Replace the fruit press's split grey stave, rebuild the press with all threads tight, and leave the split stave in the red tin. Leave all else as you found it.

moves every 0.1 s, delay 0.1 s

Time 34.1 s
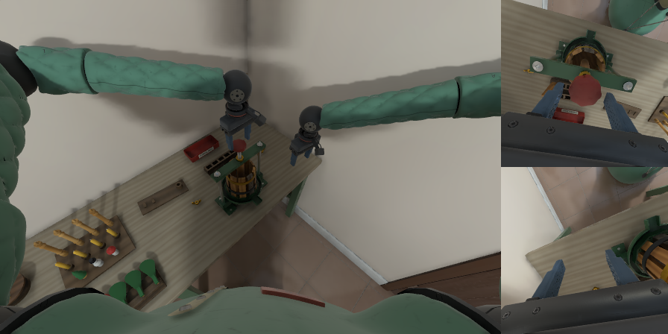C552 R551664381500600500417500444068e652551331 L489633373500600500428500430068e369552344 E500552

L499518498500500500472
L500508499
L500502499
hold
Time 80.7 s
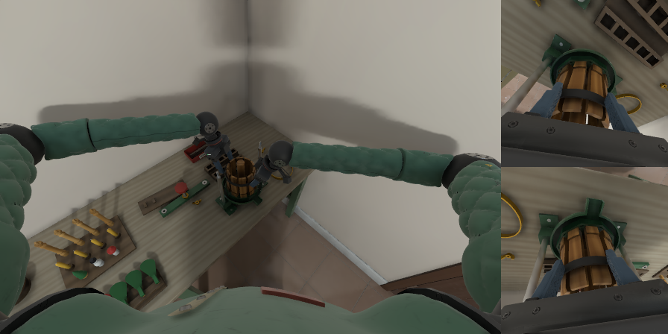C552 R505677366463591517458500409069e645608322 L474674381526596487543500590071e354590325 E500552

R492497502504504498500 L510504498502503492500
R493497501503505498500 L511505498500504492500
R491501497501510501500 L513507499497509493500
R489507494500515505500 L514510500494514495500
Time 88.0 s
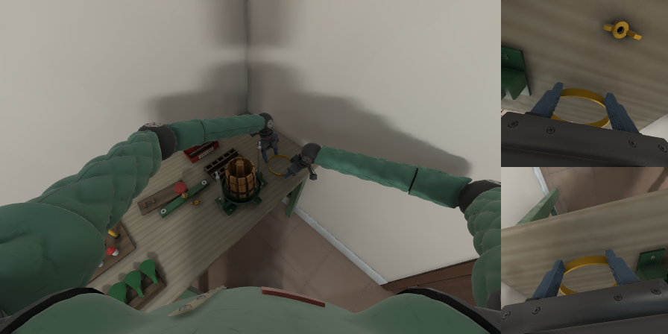C552 R550706397477595523429500429069e654616306 L527705420523595478570500571070e427609350 E500552

R494441505502496502500e507480507 L506444490498497498500e490481506
R495441506502495502500e506480507 L505444490498496498500e491481506
R495442506502494503500e505480507 L505445490498495497500e491482506
R495441507502494503500 L505444490497495497500e493482505
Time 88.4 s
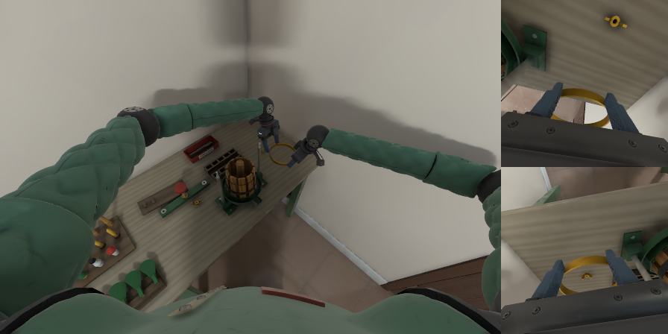C552 R551683398476595521434500425069e659606307 L526683419524595479565500576070e417598354 E500552

R494442505502494503500 L505445490497495497500e493483504
R492442505502494503500 L504443489498495497500e492482504
R488442502502494503500 L500444486498495497500e489482503
R483446497502494503500 L495448482498495497500
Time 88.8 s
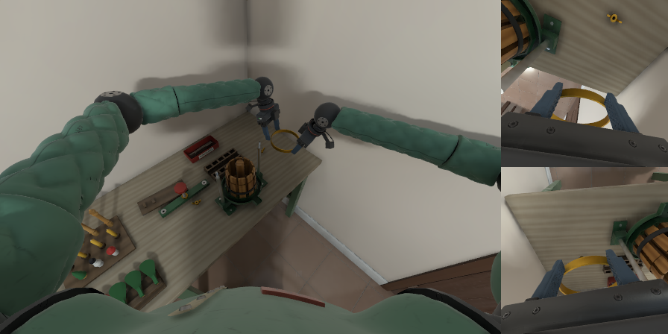C552 R551660399473594519441500419069e663595308 L525660417527595481558500581070e408586355 E500552

R476448493502493503500 L488450478498495497500
R468456488502493503500 L480457473498495497500
R461463484502493503500 L474464469498494497500e465490490
R456473480501493503500 L469474465498495497500e461494486
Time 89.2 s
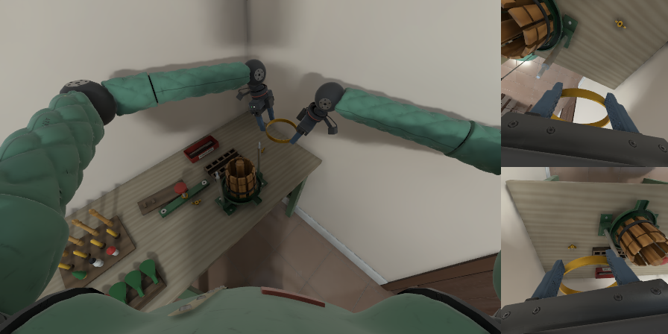C552 R543641394471594518449500414069e663589311 L516641410529594484550500586070e394578353 E500552

R454481478501494503500 L467482464498495497500e461498483
R452488476501494503500 L465490462498495497500e459503479
R451494475502493503500 L465495462498495497500e460504477
R450500474501493503500 L465501462498495497500e460508474
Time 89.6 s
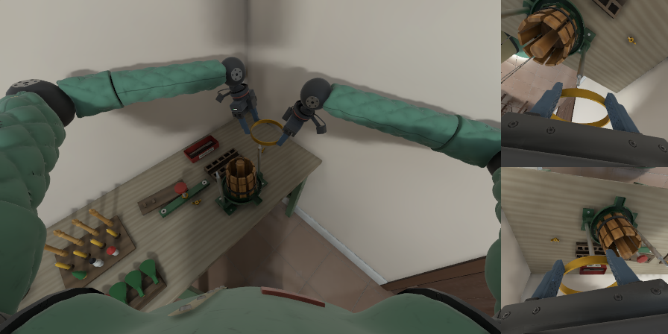C552 R528635384470594515456500410069e658589318 L499635398531594486542499591071e374573345 E500552

R450505474501494503500 L465506462498496497500e461509472
R452513476501494503500 L467515464498496497500e465511472
R456522478501494504500 L471523467498496497500
R463533483502494504500 L478534472498496497500
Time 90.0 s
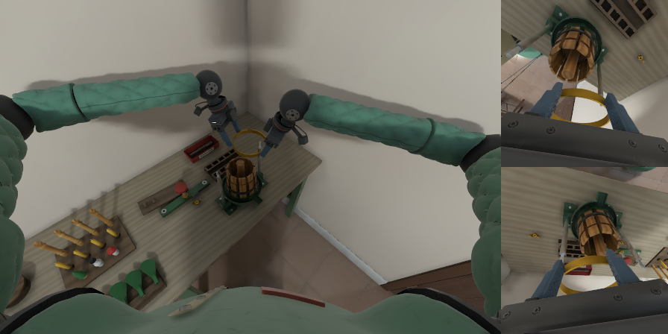C552 R512640373468594512463500407070e650594325 L482639385532594488535499594071e356574332 E500552

R472540488502495504500e480525504 L488542478498497497500
R481541493501496503500 L498543485499498497500
R489536498 L505538491
R492529500 L509530493499500498500
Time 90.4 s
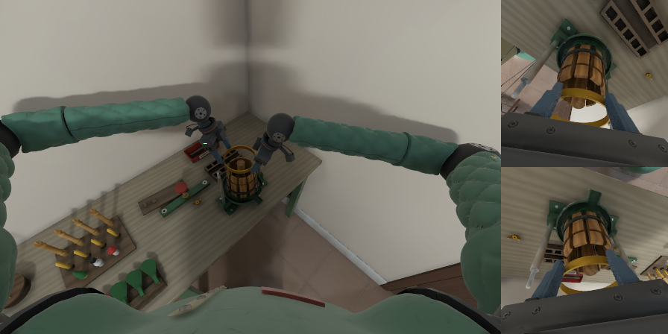C552 R505657369467594511468500405070e644603326 L474657379534594490530500595071e348581323 E500552

R493520500 L510520494
R493508500 L510509495e508508505
Le507505505
hold
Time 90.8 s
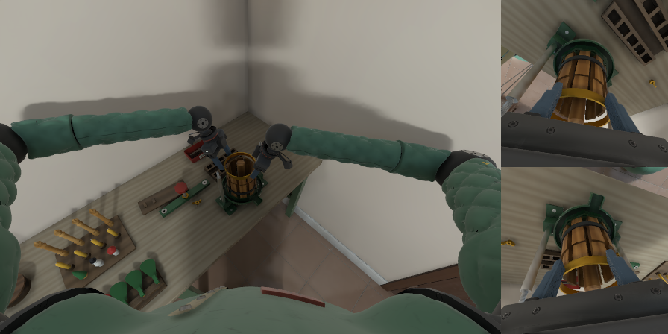C552 R505665369467594511469500405070e643608324 L474664378533594490530500595071e349585322 E500552

hold
R493500500501499503500 L510500494
R494502499501500503500 L512503494498502497500
R493505497501505503500 L513506497498507497500
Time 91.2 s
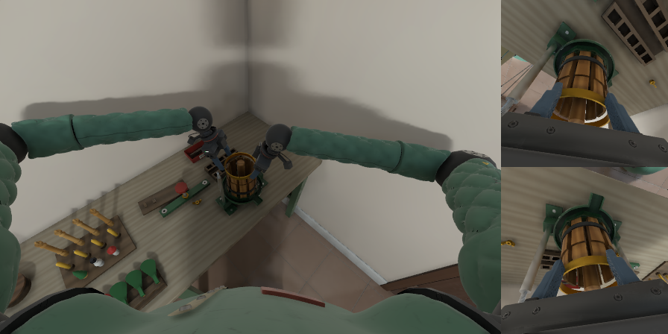C552 R505665369467594511469500405070e643608324 L474665378533594490530500595071e349585322 E500552

R491507496501510503500 L513509500499512497500
R490509495502513503500 L513510501499514497500
R490509495502513503500 L513511500499515497500
R490509495502513503500 L513511499498515497500
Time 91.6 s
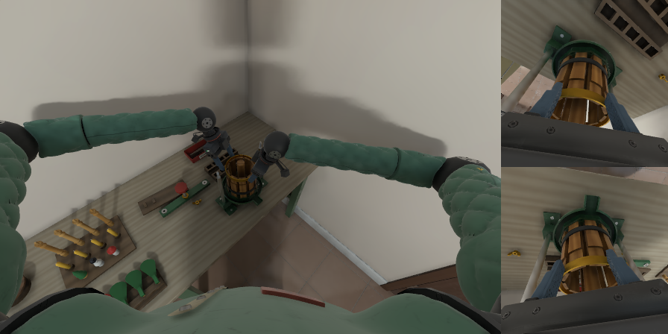C552 R504669366469594516454500411070e642612322 L476669381532594484545500589071e352587325 E500552

R490509496502513502500 L513512499498515498500
R490511497502513502500 L513513499499514498500e521509514
R489511498502514502500 L512514499499515498500
R489508498502515502500 L513510499499516498500
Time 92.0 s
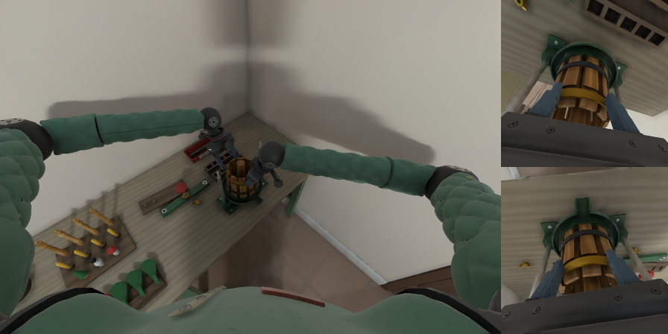C552 R502674364473594522437501423070e639619321 L477673384528593478562500578071e358589330 E500552

R489503499502514503500e487514500 L513506498498516498500
R491502500501509503500 L512503495498511498500
R494502503501503502500
hold
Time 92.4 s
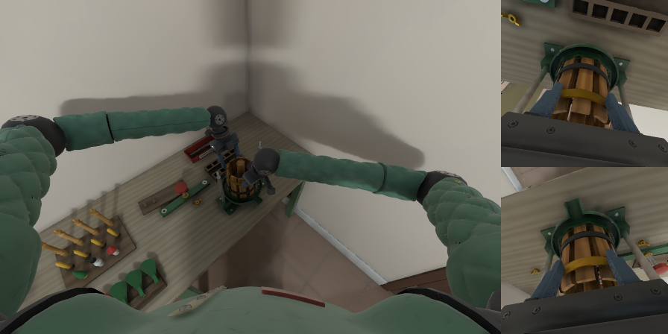C552 R500675362477593527425500434071e636624319 L479675385524593472575501567071e364590334 E500552

R495501504
R496501503 L507503492
R499501500 L504503496
R502500495 L500501500
R504492493 L498493503
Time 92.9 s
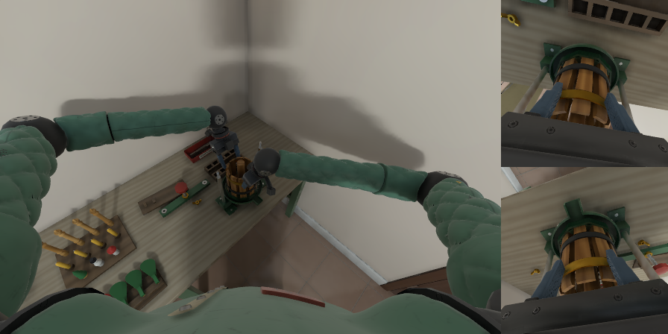C552 R501675361476593527425500434069e636624319 L479675386524593472575501566070e364590334 E500552

R505482493 L495485504500499499500
R504471495500500500500 L490488500501491500500
R502465499499500499500 L484499494502481502500e483499487
R502455508498500498500 L477505491502470503500e475498480
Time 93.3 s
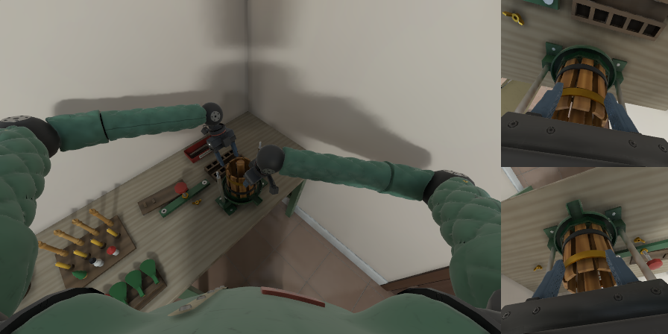C552 R502667359476593527425500434068e638622318 L475672386527593474569500573069e361589331 E500552

R503448518497500498500 L474507490502462504500e472499476
R505451531497499498500 L474508491502459504500e474501476
R507462543497499497500 L476507492502460505500
R509473553497500497500 L477505493501459505500
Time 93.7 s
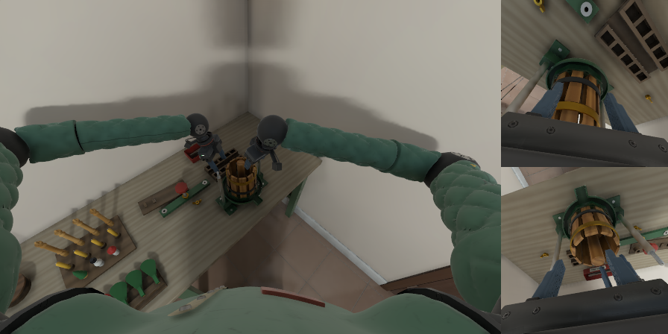C552 R504648370479595524426500433068e638612327 L466676383530595493521500598069e349588321 E500552

R510483558496500497500e487480521 L478505492500458505500
R512492559496499497500 L479506491499458505500
R512497560497499497497 L478505491498459505500
R511503560497500496500 L478505491497459505500e495506491
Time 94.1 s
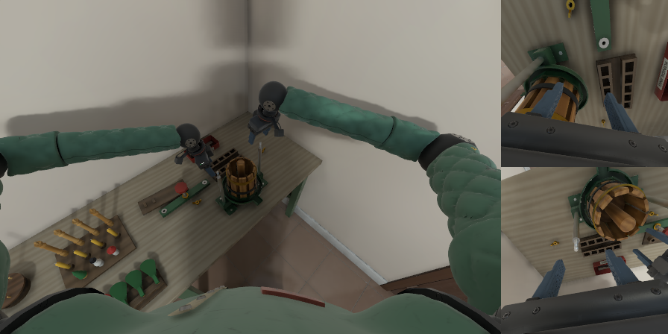C552 R508642395483597518426499433068e634602335 L456678379522597509461500592069e341588312 E500552

R511507558497500496500 L478505491497459504500e496506492
R511512558497499496500 L479505490497458504500e497508493
R511519557497499496500 L478505489496458503500e498510492
R509528551497499497500 L479504490496459502500e498508493
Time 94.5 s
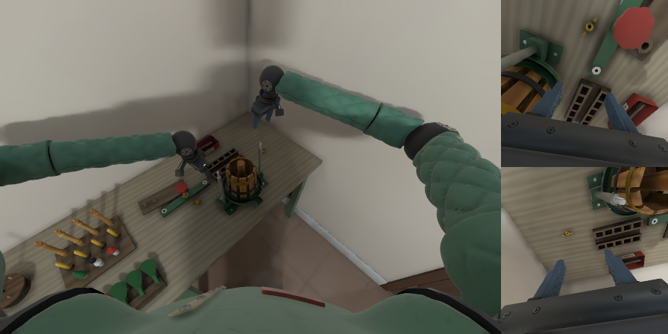C552 R512646420488599512427500432065e625599342 L446681376509599514415500553069e337591306 E500552

R509535544497500497497 L479505488495459502500
R508547535497500496500 L478505487495458501500
R506554524498499496500 L478505487495460500500
R504561512498499496500e468519504 L478505487495462500500
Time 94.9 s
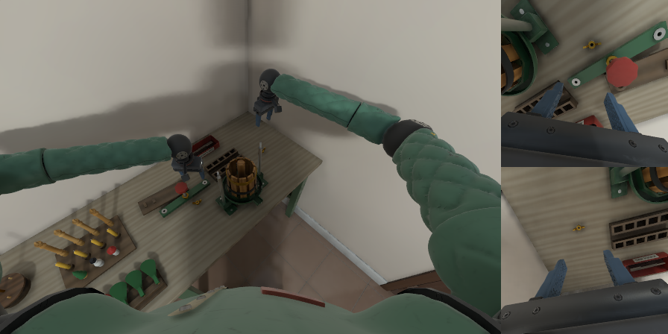C552 R514663438493600506427499431062e612601346 L436684371500600509400500495069e335594300 E500552

R503560502498500497500e471520502 L480505488496466499500
R502557498498500497500 L482504489497470499500
R501551498499500498500 L484504490497474499500e495501492
R501545498499499498500 L486503492498479499500
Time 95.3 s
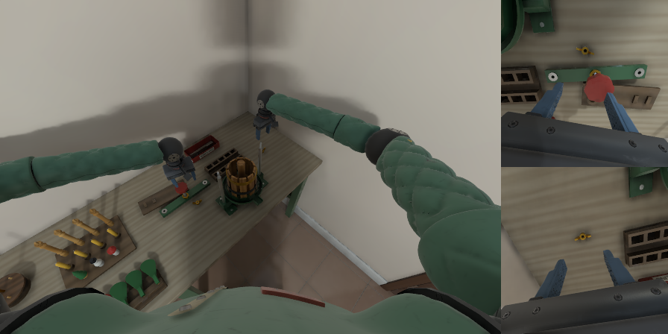C552 R515688440498600502428500431062e603609347 L428686366499600503414500449069e331595293 E500552

R502538498 L488502493498484499500
R501529498499500499500 L492501494499489499500
R501522498 L495500496500494500500
R501515499500500499500 L497500497500497500500
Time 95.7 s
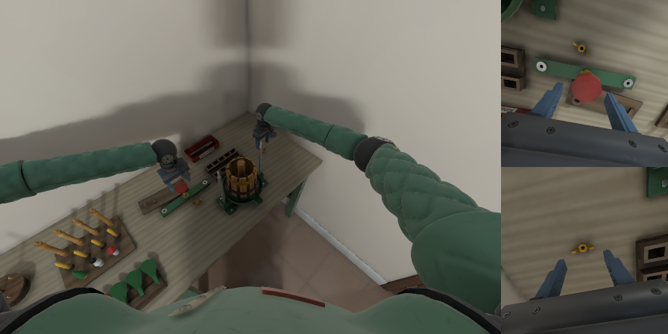C552 R516703440499600500428500431062e597616345 L423688364500600500427500431069e329594289 E500552

R501510499
R500503499
hold
hold
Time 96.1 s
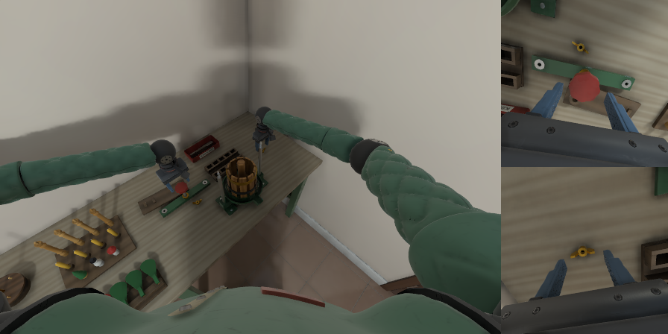C552 R516707440500600500428500430062e594618345 L423688363500600500428500430069e328594288 E500552

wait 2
R501498499
R502498499 L503498500
R503498499
L502499499
hold
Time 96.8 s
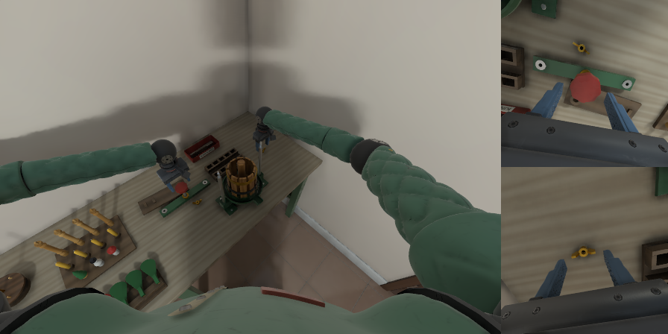C552 R516707440500600500428500430062e594618345 L423688364500600500428500430069e329595289 E500552

hold
L499511499
L499523498500500500497
L499529498
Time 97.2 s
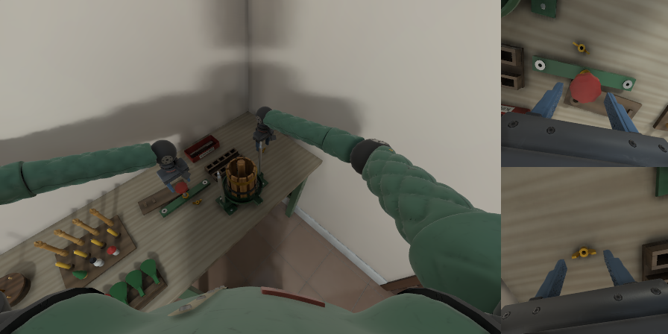C552 R516707440500600500428500430062e594618345 L423690364500600500428500430069e329595289 E500552

L501527499
L501517499500500500496
L501506499
hold
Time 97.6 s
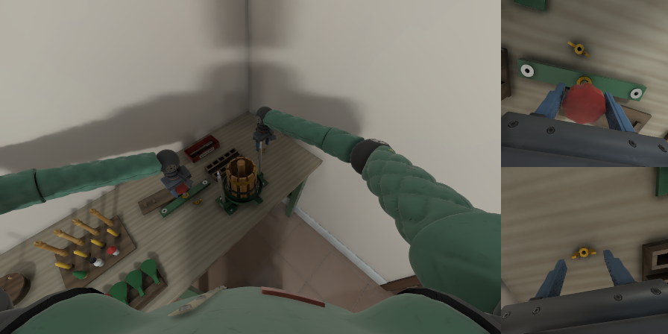C552 R516707440500600500428500430062e594618345 L423701363500600500428500430062e331600289 E500552

hold
L501499499500499500478
Le504500506
hold
